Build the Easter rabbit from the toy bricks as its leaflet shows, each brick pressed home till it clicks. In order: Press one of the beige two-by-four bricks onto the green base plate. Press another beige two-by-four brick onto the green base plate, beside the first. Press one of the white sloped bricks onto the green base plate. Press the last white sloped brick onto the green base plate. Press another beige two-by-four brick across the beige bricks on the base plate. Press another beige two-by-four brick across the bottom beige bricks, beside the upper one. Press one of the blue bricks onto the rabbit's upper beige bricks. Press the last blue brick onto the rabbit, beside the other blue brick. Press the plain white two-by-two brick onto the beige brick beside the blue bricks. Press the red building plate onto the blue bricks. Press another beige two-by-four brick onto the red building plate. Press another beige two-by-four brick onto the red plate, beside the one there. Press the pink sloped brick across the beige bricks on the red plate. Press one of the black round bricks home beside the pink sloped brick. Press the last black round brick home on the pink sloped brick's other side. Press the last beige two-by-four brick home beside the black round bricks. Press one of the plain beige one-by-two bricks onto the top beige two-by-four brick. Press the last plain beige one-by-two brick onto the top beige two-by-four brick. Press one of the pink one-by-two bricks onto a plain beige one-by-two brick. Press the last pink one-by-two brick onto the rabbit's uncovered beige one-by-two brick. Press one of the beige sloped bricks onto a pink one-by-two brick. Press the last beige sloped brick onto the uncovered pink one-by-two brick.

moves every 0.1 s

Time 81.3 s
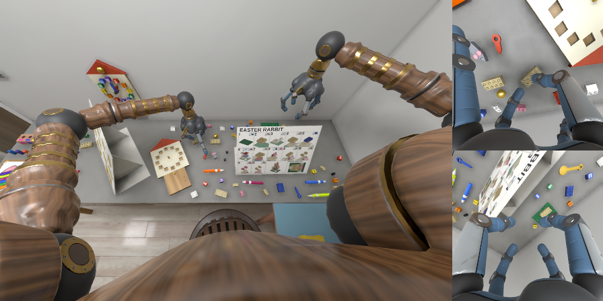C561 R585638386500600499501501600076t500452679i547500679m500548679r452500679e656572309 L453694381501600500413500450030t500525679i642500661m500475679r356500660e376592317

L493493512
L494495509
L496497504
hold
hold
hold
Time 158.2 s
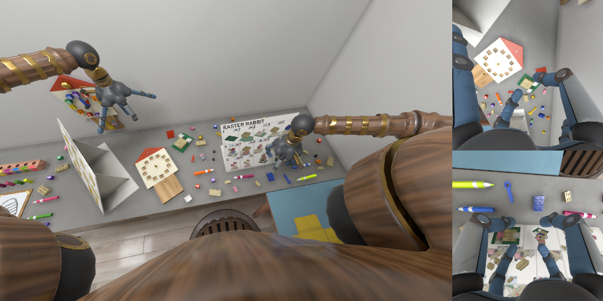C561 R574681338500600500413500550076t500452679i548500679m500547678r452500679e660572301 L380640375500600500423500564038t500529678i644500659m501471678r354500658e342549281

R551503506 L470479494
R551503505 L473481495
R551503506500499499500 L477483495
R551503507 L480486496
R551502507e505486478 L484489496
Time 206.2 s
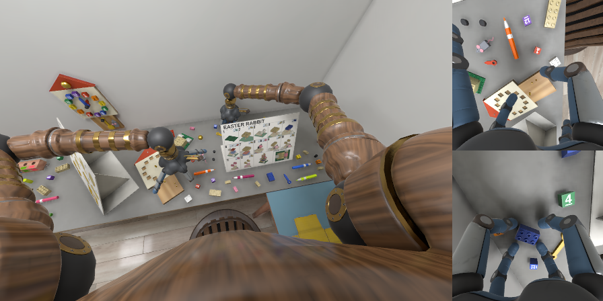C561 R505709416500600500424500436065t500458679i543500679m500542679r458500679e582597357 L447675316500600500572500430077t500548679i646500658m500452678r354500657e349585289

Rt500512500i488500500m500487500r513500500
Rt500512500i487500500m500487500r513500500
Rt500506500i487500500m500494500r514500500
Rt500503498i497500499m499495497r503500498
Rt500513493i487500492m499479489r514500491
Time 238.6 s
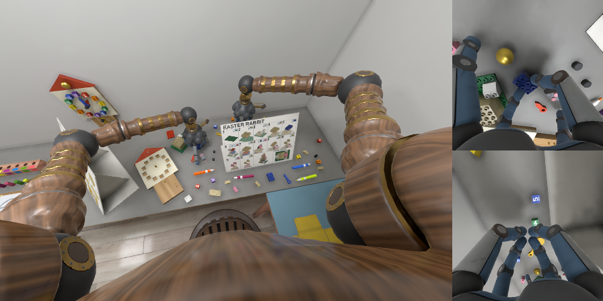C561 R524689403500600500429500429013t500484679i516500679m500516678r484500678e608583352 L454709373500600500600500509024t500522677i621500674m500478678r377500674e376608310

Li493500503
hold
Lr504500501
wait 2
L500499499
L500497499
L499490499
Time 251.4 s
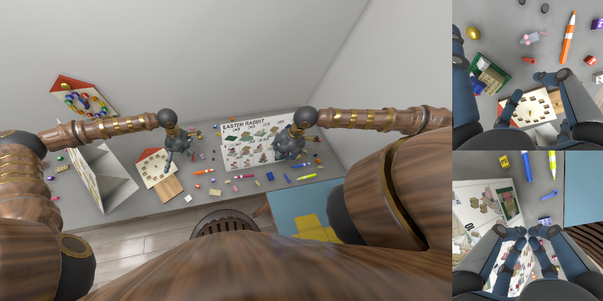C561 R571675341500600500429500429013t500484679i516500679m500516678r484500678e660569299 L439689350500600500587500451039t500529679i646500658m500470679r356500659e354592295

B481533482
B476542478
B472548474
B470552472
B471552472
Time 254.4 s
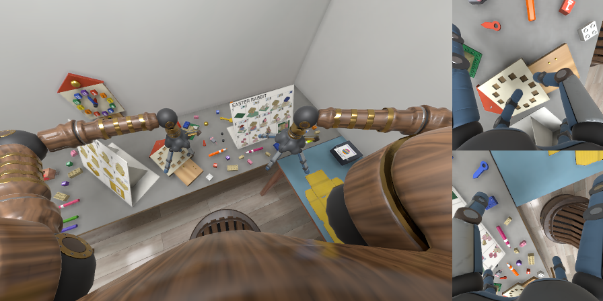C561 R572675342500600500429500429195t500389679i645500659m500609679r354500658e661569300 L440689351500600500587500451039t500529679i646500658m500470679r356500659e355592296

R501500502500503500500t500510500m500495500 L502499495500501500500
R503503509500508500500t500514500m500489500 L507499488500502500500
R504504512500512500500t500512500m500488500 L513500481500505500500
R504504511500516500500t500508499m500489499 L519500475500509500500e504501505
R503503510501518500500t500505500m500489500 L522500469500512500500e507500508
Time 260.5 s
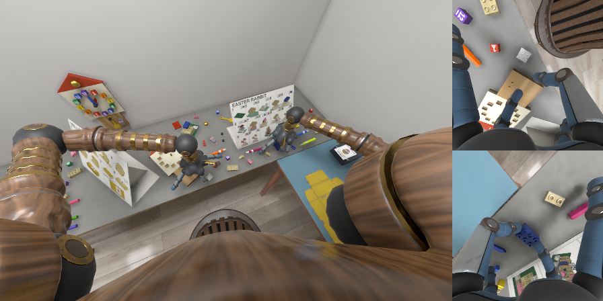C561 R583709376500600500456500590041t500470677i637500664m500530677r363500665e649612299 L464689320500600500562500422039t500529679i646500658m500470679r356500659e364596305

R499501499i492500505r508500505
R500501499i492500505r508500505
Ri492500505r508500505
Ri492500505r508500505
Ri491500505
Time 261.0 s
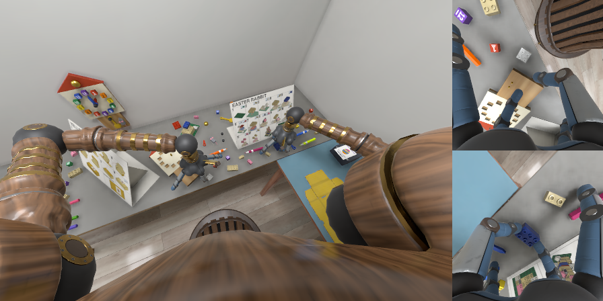C561 R583710376500600500457500590041t500470677i625500672m500530677r376500673e649613299 L464689320500600500562500422039t500529679i646500658m500470679r356500659e364596305

Ri491500504
hold
hold
R499498499 L493492500
R499496499 L486485501
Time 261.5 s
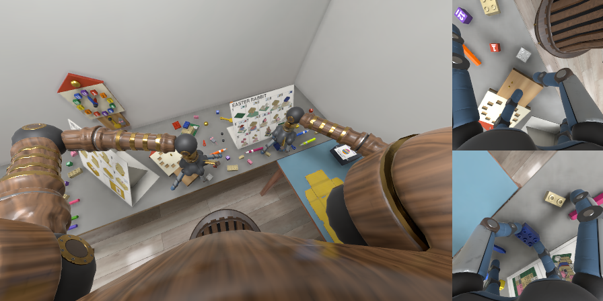C561 R583709376500600500457501590041t500470677i616500676m500530677r379500675e648612299 L463688320500600500562501422039t500529679i646500658m500470679r356500659e363595305

R499490499e502493503 L480479502
R498483498 L476475502
R492479498 L472470502e477472483
R482478496500501500500 L469467503e475467480
R469482494500505500500 L467464504e475467476
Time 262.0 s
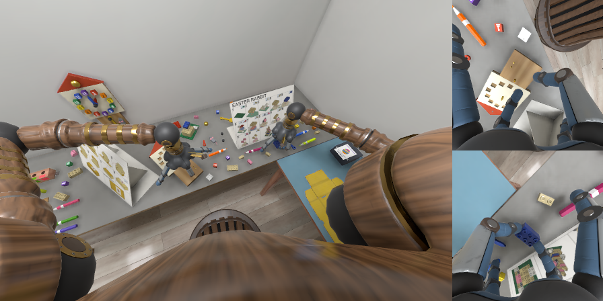C561 R580701375500600500457500590041t500470677i616500676m500530677r379500675e649609301 L449673322500600501562501422039t500529679i646500658m500470679r356500659e351581295

R458488492500508500500 L465463505e476467473
R452492490500510500500 L465463504499500500500e479467472
R449494490500512500500 L465463504e480466470
R448496490500513501500 L466464504
R447496490499513501500 L467465504
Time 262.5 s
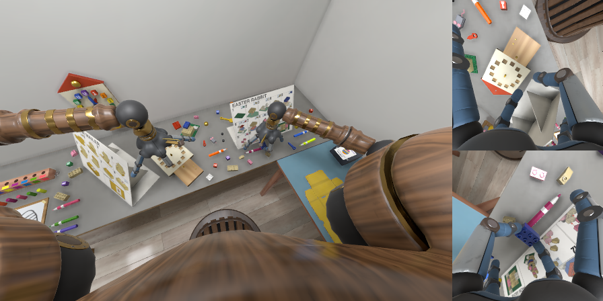C561 R554697370500600500477500597041t500470677i616500676m500530677r379500675e639618310 L430653324500600500562500422039t500529679i646500658m500470679r356500659e339563277

R448496489499512500500e469519524 L470467503
R448496489500512500500e468518523 L472470503
R449495489500513501500e465519520 L475473503500500500500
R449495488500513501500e463519519 L478476503
R449494488500512501500e461517519 L482479502
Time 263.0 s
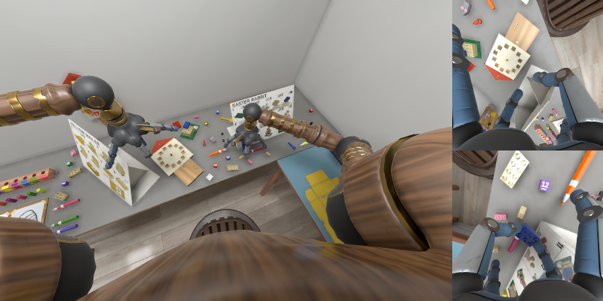C561 R525694364500600499502501600041t500470677i616500676m500530677r379500675e620628322 L415636326501600500562500422039t500529679i646500658m500470679r356500659e334552262

R449494489500512500500e459516518 L485482502
R450494490500513500500e457515518 L488485501
R449494492500513501500e456513517 L491489501
R449494498500510501500e454508518 L495494500
R450494505500507501500e453502520
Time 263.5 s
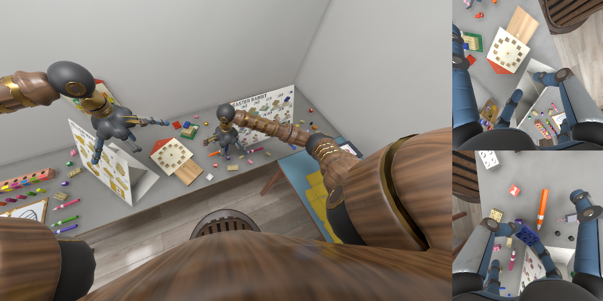C561 R496691360499600498525502597041t500470677i616500676m500530677r379500675e596635332 L409629327501600500562500422039t500529679i646500658m500470679r356500659e333547256

R452494513501504501500e454495523
R454494520e455489524
R457494527501500501500e457485523
R460494532e458483521
R464494536i499500501m500464479e460481519
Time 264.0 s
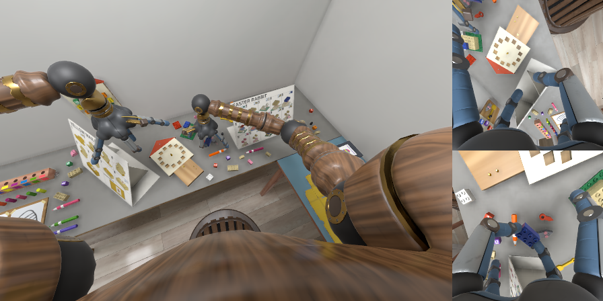C561 R470688371500600498529502596041t500470677i616500676m500530677r379500675e570629344 L409630327500600500562500422039t500529679i646500658m500470679r356500659e334547256

R467495539e461479518
R469496540e461478516
R471496540e461478513
R474496538e462478510
R477497535m500463477e463481507
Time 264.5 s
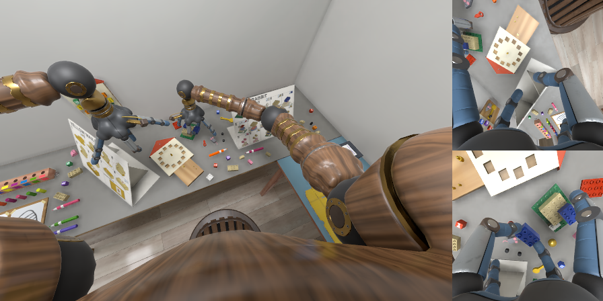C561 R453687390500600497529503596041t500470677i615500677m500531678r379500675e548617351 L410630327500600500562500422039t500529679i646500658m500470679r356500659e334547256

R480498531e465482505
R482499527
R486501523
R491505517
R496508510
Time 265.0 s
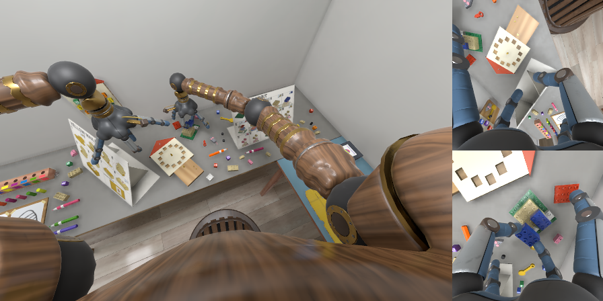C561 R442688404499600497529503596041t500470677i615500677m500531678r379500675e531609351 L410630327500600500562500422039t500529679i646500658m500470679r356500659e334547256

R501509505
R503506501
hold
R502499500
hold
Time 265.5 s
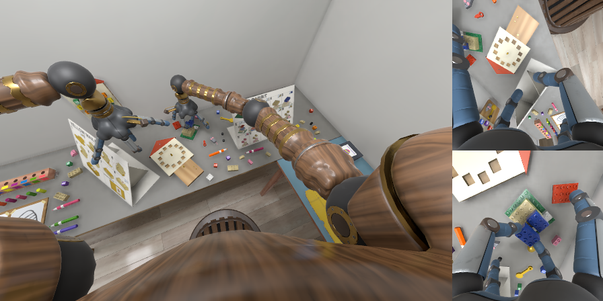C561 R441691406499600499529502596041t500470677i615500677m500531678r379500675e530610351 L410630327500600500562500422039t500529679i646500658m500470679r356500659e334547256

R501499499 L501499499
hold
L502498499
R502499499 L503498499
hold
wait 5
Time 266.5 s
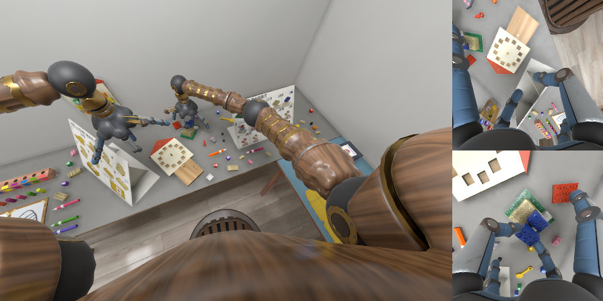C561 R442692406499600499529502596041t500470677i615500677m500531678r379500675e531610351 L410629327500600500562500422039t500529679i646500658m500470679r356500659e334547256

R502502499
R501506499
R500508499
R500508499501500501500
R501506499
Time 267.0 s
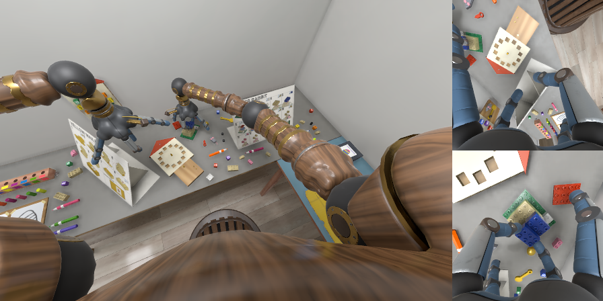C561 R441696406498600499529501596041t500470677i615500677m500531678r379500675e530612350 L410629327500600500562500422039t500529679i646500658m500470679r356500659e334547256

R501504499 L502499499
R500502500
R501502499
R501502499
R501502499
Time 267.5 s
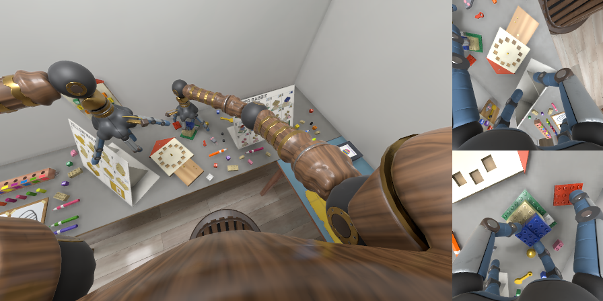C561 R441698406498600499529501596041t500470677i615500677m500530678r379500675e529613349 L410629327500600500562500422039t500529679i646500658m500470679r356500659e334547257

R501503499
R502505499
R502507499
R502509499
R502510499
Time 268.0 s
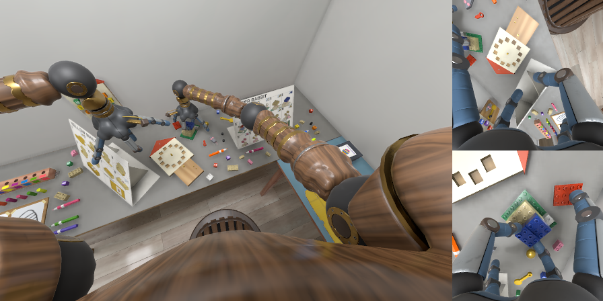C561 R441698407498600500529501596040t500470677i615500677m500530677r379500675e528613350 L410629327500600500562500422039t500529679i646500658m500470679r356500659e334547257

R502511499
hold
R502511498
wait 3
R502505499
R502500499e498496502
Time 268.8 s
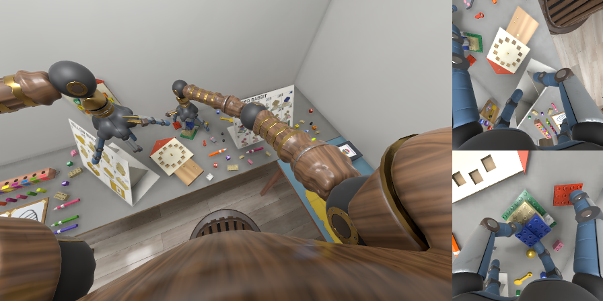C561 R441698407498600499529501596040t500470677i615500677m500530677r379500675e528613350 L410629327500600500562500422039t500529679i646500658m500470679r356500659e334547258

R502497498
R502495498
R502495498
R502496499
hold
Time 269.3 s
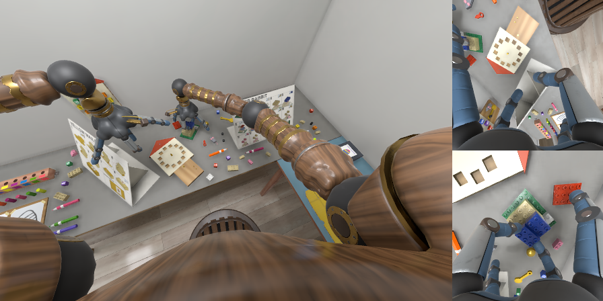C561 R441696406498600500529501596041t500470677i615500677m500530677r379500675e530612350 L410629327500600500562500422039t500529679i646500658m500470679r356500659e334547257

R501500500
hold
R501501499
R501502498
R501503498
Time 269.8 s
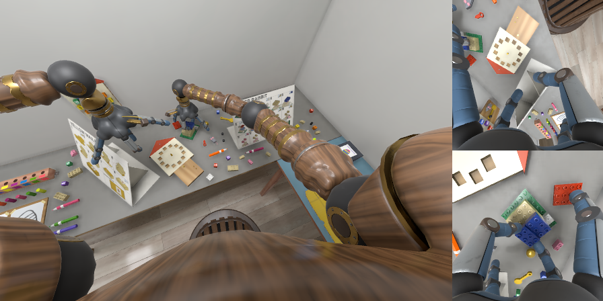C561 R441697406498600499529501596041t500470677i615500677m500530677r379500675e529612350 L410629327500600500562500422039t500529679i646500658m500470679r356500659e334547257

R501503499
R502504499m500462477
R502507499
R502508499
R502509499
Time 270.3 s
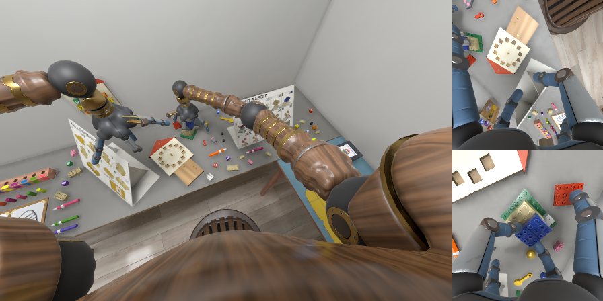C561 R441699407498600499529501596040t500470677i615500677m500530677r379500675e529612350 L410629327500600500562500422039t500529679i646500658m500470679r356500659e334547257

R502508499
hold
R502508499
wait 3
R502503499
R502499499t500519490m500471484
R502499499t500507497m500489496
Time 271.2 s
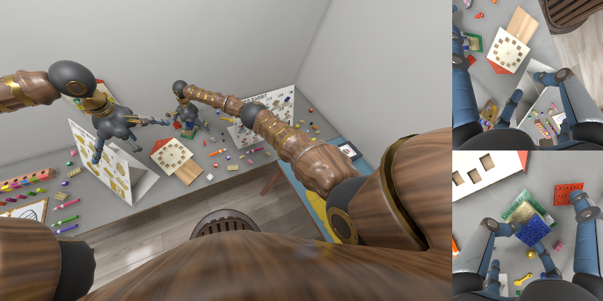C561 R441698407498600499529501596041t500470677i615500677m500530677r379500675e529612350 L410629327500600500562500422039t500529679i646500658m500470679r356500659e334547257

R502499498t500499500m499500500
Rm500501500
Rt500499499m500501499
Rt500498499m500501499
R501499499500499500500m500502500
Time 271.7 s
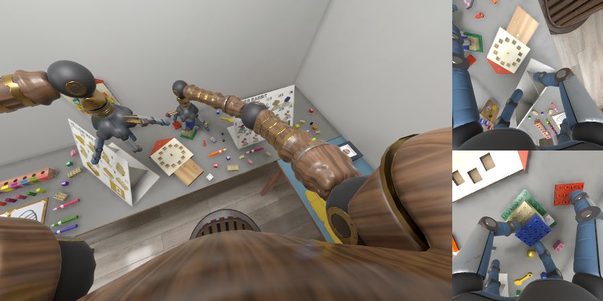C561 R441698406498600499529501596046t500467677i615500677m500533677r379500675e529612349 L410629327500600500562500422039t500529679i646500658m500470679r356500659e334547257

R501499499
Rm500501500
Rt500498501i514500493m500502500r489500493
Rt500497502i517500491m500502501r482500488
Ri520500487m500503501r481500487
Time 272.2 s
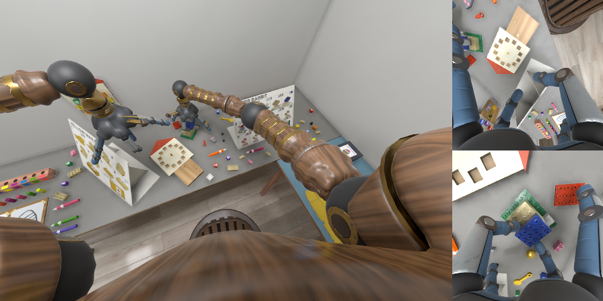C561 R441698406498600499528501596052t500464678i629500670m500536678r366500667e529612349 L410629327500600500562500422039t500529679i646500658m500470679r356500659e334547257

R502498499t500498501i516500489r486500490 L500499499
R501492499i513500490r492500493 L493499498
R502485498t500502500i509500493m500498500r496500496 L485499496
R504480491t500505500m500496500 L479499494
R508480483500499500500 L476499493e496500478
